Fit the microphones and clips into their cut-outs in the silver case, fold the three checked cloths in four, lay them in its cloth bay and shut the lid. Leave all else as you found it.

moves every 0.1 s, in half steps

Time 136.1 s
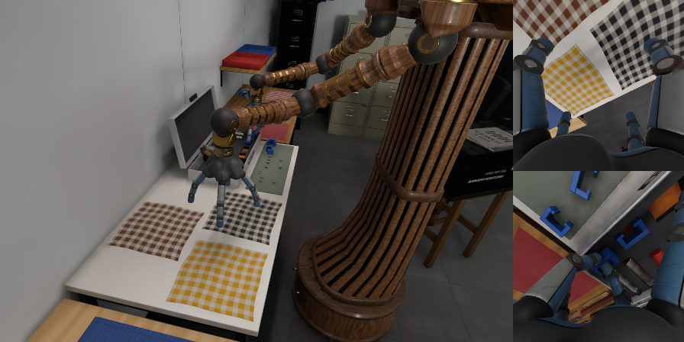C532 R508686653500600500402500521005t500494678i646500658m500519680r390500679e601598698 L483660459500600500502500600195t500610679i610500679m500390679r390500679e553599536

R503504497499500499500
R503504497
R501504499
R501504499
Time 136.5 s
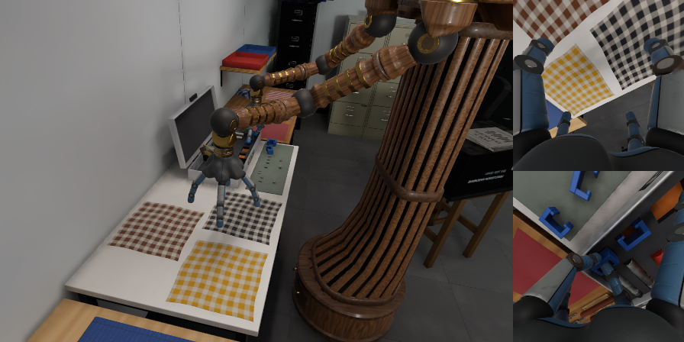C532 R508687653500600500402501521005t500494678i646500658m500519680r390500679e601598697 L483660459500600500502500600195t500610679i610500679m500390679r390500679e553599536

R503504497
R503502497
R501500499
R501500499
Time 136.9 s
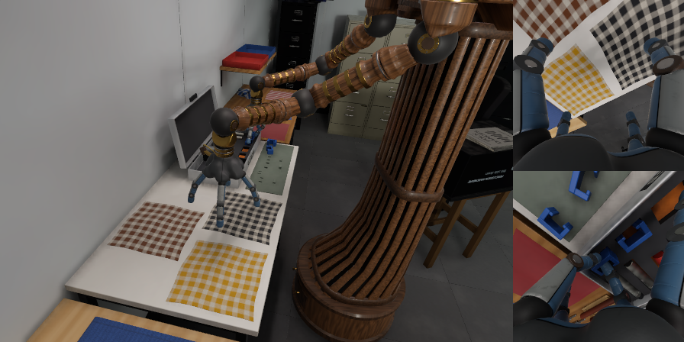C532 R508688653500600500402500521005t500494678i646500658m500519680r390500679e601599697 L483660459500600500502500600195t500610679i610500679m500390679r390500679e553599536

hold
hold
hold
Rt500505497m500494497
Rt500501500m500499500
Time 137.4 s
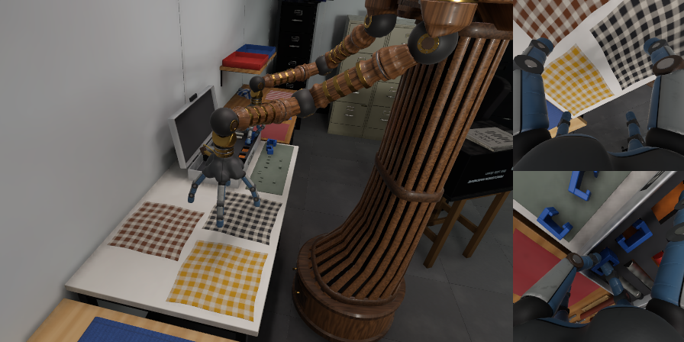C532 R508689653500600500402500521005t500494678i646500658m500519680r390500679e601599697 L483660459500600500502500600195t500610679i610500679m500390679r390500679e553599536

Rt500499500m500501500
Rt500498500m500501500
R501496499t500498499m500502499
Rt500496499m500502499r498500499
